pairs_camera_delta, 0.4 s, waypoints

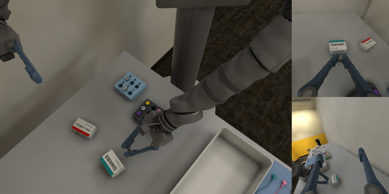R -312 -17 510, 41 83 -38, -91 41 -8, 124. L -57 171 745, -67 56 48, -36 -82 45, 12. Camera 790, -5 -47 -88

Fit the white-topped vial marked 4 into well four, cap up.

R: position x=+0 y=+0 z=+0 | L: position x=+9 y=-158 z=+34 rotation rx=+1.3 ry=+11.5 rz=+22.2 grip=-12
